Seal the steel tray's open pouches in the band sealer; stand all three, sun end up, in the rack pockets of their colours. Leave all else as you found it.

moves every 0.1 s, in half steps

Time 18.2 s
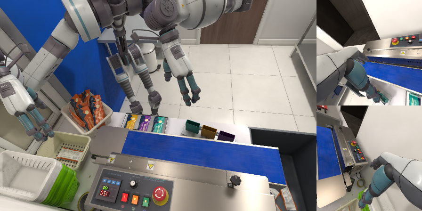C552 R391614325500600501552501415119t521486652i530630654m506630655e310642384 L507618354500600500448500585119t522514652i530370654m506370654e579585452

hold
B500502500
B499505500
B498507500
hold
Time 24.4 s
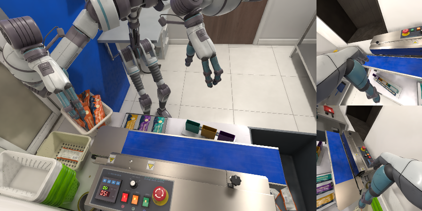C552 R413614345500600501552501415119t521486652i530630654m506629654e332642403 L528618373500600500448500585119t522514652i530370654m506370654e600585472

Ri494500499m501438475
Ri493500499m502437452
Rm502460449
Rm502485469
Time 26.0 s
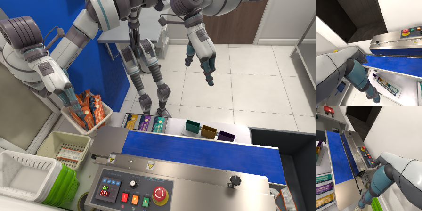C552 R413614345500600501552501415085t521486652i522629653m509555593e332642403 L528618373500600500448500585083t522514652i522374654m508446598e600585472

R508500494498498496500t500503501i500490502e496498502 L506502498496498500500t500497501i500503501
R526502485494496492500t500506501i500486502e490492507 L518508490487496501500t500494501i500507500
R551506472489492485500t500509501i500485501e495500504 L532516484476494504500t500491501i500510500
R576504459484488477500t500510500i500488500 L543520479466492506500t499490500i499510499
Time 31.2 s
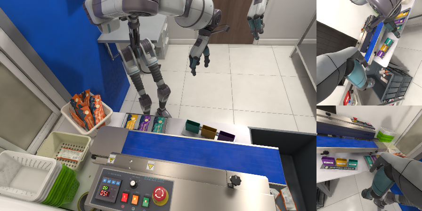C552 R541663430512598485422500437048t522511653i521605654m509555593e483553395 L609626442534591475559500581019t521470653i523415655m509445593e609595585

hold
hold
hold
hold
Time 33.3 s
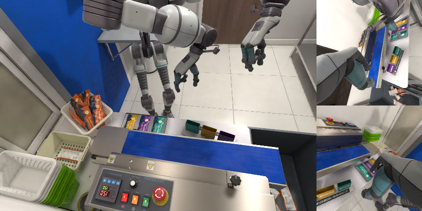C552 R518664397506598480405499468048t522511653i521605654m509555593e452554384 L585627384523591465583500555019t521470653i523415655m509445593e636596518

B508508461
B505505477
B502503489
B499504488
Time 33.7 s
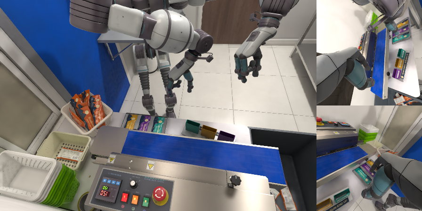C552 R511664391504598480403499476048t522511653i521605654m509555593e444554384 L577627372521591463588500548019t521470653i523415655m509445593e638596502

B498508474
B498513457
B499517444
B499520435
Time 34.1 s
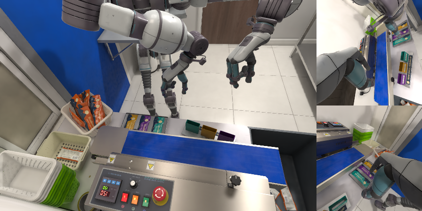C552 R502663388502598479401499487048t522511653i521605654m509555593e435554388 L566626363516591461592500538019t521470653i523415655m509445593e641596484

B498522429
B498523428
B498522432
B498519440
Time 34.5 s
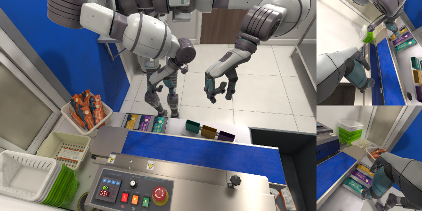C552 R485664384498598479400499507048t522511653i521605654m509555593e419554398 L542627346508591459598500518019t521470653i523415655m509445593e641596449

B499515450
B499510464
B500506481
hold
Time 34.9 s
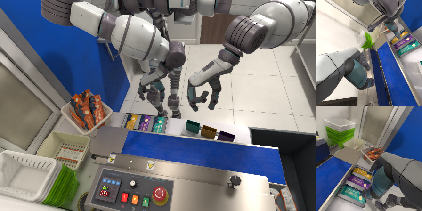C552 R475664383496598480402499518048t522511653i521605654m509555593e412554405 L528627339503591458600500507019t521470653i523415655m509445593e637596431

hold
hold
hold
hold
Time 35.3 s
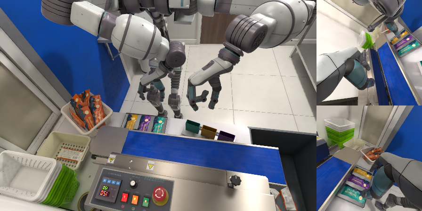C552 R475664384495598480402499518048t522511653i521605654m509555593e412554404 L528627339503591458600500507019t521470653i523415655m509445593e637596431

R499514498e488528492
R497532499e478566483
R495560498e464612476
R491580495e460644478
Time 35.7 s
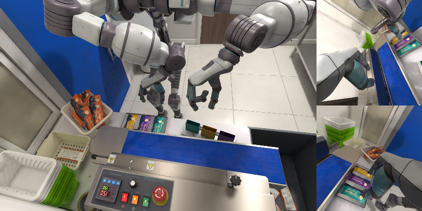C552 R475670383495598480402499518048t522511653i521605654m509555593e408567402 L528626339503591458600500507019t521470653i523415655m509445593e637595431

R491598495e467660484
R491602495498502501500e475642493
R492600497e491606499
R496590500e494586502
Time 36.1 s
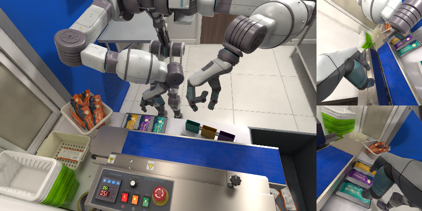C552 R473691382495598480402499519048t522511653i521605654m509555593e402596399 L528627339503591458600500507019t521470653i523415655m509445593e637596431

R497566499e497562503
R498546501
R497518497
hold
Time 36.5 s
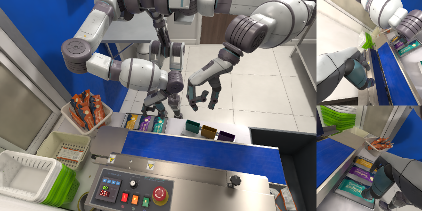C552 R472701382495598480402499519048t522511653i521605654m509555593e402605400 L528627339503591458600500507019t521470653i523415655m509445593e637596431

R501502502
hold
hold
hold
R499498498
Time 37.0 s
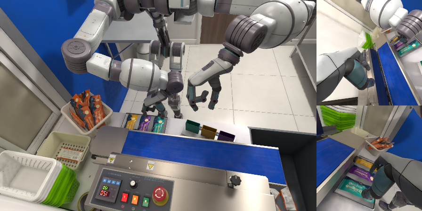C552 R472701382495598480402499519048t522511653i521605654m509555593e402605400 L528627339503591458600500507019t521470653i523415655m509445593e637596431

hold
hold
hold
R500512494
